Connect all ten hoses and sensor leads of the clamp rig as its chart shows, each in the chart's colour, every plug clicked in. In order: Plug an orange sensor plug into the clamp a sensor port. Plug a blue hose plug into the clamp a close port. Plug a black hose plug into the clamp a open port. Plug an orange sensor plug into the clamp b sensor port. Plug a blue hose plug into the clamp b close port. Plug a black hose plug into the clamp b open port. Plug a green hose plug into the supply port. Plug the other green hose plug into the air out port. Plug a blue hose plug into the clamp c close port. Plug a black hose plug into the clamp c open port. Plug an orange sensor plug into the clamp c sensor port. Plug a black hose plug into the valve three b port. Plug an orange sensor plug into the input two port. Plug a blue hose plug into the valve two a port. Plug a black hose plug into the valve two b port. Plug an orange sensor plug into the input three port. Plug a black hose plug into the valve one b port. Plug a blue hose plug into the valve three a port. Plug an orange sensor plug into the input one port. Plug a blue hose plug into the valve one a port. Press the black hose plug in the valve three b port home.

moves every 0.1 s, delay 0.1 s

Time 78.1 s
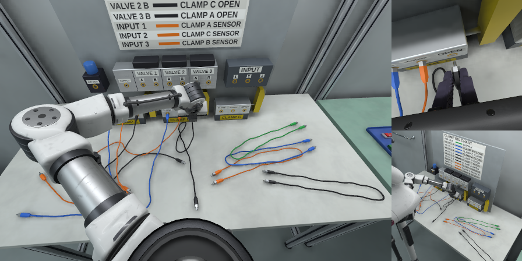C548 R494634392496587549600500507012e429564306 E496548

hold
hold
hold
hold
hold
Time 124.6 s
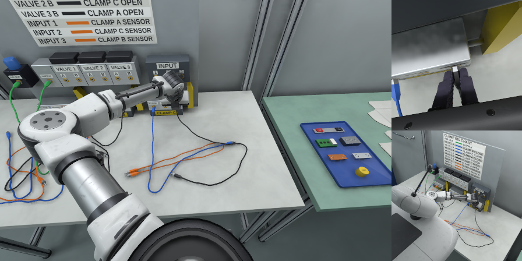C548 R476635410496587549600500507012e429568307 E496548

R500501499
R500501498
Re499496498
hold
hold
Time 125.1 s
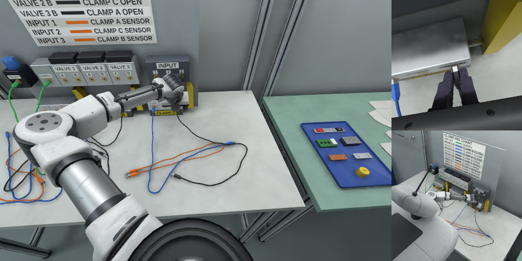C548 R476635409496585552600500507012e428567305 E496548

R500500498499500500516
hold
hold
hold
R500499499
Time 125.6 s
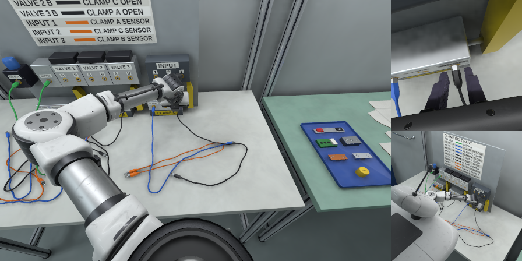C548 R476635408496586551600500507028e428567305 E496548

R501494492
R501488482500499500500
R498481468500492500500
R494479458500482499500e490476479
R487483451500470499500
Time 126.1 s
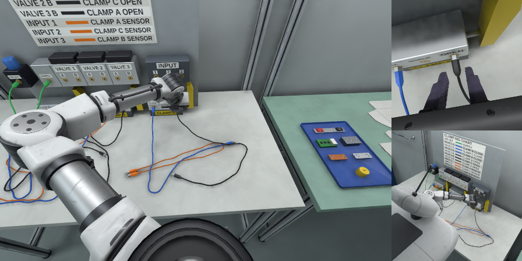C548 R476631401494586551599501511028e425563301 E496548

R479490448499461500500
R473498447499456500500e497486489
R470502448499455500500e498489491
R469506448499455500500e497494492
R468509448499455500500e495499491
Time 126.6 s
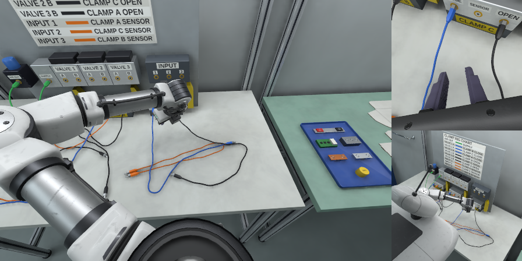C548 R466627376466586538574499568028e422554293 E496548

R468511449499455500500e494503491
R469513449499455499500e492506488
R470514450499455499500e491507486
R472515451499456500500
R477516457499461500500
